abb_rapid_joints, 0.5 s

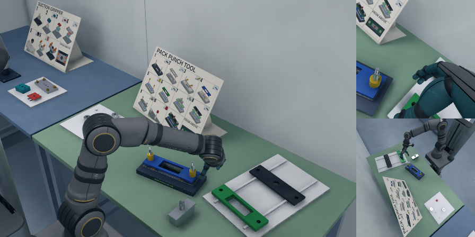R joints 5 13 -25 105 46 50 -51, 486 -107 114, -9 27 -96, 100 5 -8, 68, tips 13 -1 105, 21 80 106, 6 79 105. Torso joints 497. Base. Camera -319 -734 1013, 60 57 -56, 69 -73 -1
MoveAbsJ [5.2,13.0,-24.8,104.5,45.6,49.9,-51.2], vmax, fine, tool0;
g_MoveTo 68.2;
Set_thumb [13.0,-1.2,104.8];
Set_index [20.5,79.9,105.7];
Set_middle [5.7,79.4,105.2];
Set_torso [496.6];
Set_base [0.0,0.0,0.0];

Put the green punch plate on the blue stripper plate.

MoveAbsJ [10.2,19.6,-27.0,103.9,46.7,31.5,-57.9], vmax, fine, tool0;
g_MoveTo 68.0;
Set_thumb [13.2,-1.3,104.6];
Set_index [20.5,79.8,105.7];
Set_middle [5.7,79.6,105.2];
Set_base [-0.1,0.2,0.0];
